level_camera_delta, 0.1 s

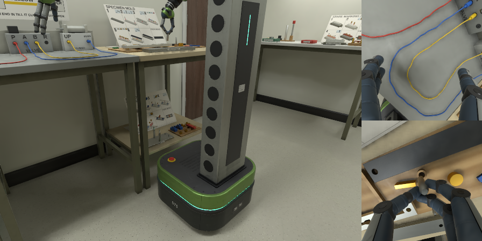R -88 23 1617, -1 100 2, 89 0 45, 0, tips 0 -9 143, 12 14 147, -12 -4 141. L -540 -14 978, -34 90 28, -2 -31 95, 126, tips 0 75 145, 12 -74 147, -12 -74 147. Base. Camera 974, 0 39 92, 100 -1 0

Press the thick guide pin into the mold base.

R514465484512497511500t500522488i500470484m500490494 L500500500 B500500500
